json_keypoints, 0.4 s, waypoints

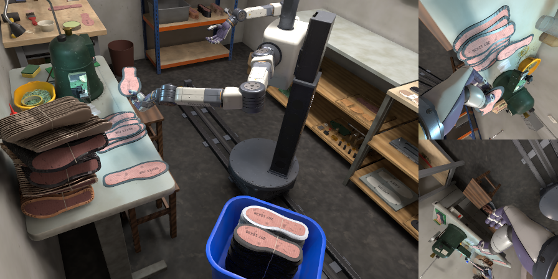R 537 -174 923, 52 86 2, 13 -6 -99, 47, tips 15 16 124, 21 78 126, 4 78 126, -13 78 122, -28 80 109. L 510 626 939, 96 -24 12, -14 -8 99, 0, tips 15 -34 124, 21 -49 125, 4 -48 126, -13 -47 122, -28 -49 109. Base. Camera -267 1540 1706, 30 -70 -65, -89 -45 6
{"right": {"points": [475.5, -276.7, 921.3, 533.1, -172.0, 956.6, 541.6, -175.7, 890.3], "thumb": [14.9, 15.8, 124.3], "index": [21.0, 77.7, 125.6], "middle": [3.9, 77.7, 125.6], "ring": [-12.8, 77.7, 121.9], "little": [-27.8, 80.2, 109.3]}, "left": {"points": [394.8, 654.8, 924.4, 509.1, 625.7, 948.6, 511.9, 627.2, 928.8], "thumb": [15.4, -34.4, 124.5], "index": [20.8, -49.4, 125.3], "middle": [3.8, -47.8, 125.8], "ring": [-12.7, -47.2, 121.8], "little": [-27.6, -49.1, 109.5]}, "base": [0.0, 0.0, 0.000]}

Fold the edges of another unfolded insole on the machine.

{"right": {"points": [475.2, -277.8, 921.2, 532.8, -173.1, 956.6, 541.3, -176.8, 890.2], "thumb": [15.0, 15.7, 124.4], "index": [21.0, 77.8, 125.6], "ring": [-12.7, 77.2, 122.0], "little": [-27.8, 80.4, 109.3]}, "left": {"points": [434.2, 553.7, 927.0, 541.5, 504.8, 951.3, 544.6, 505.8, 931.4], "thumb": [15.9, -47.8, 120.3], "index": [20.4, -43.3, 122.9], "middle": [4.5, -42.0, 122.8], "ring": [-12.7, -47.0, 121.7], "little": [-27.5, -49.6, 109.5]}, "base": [0.1, -0.2, 0.000]}
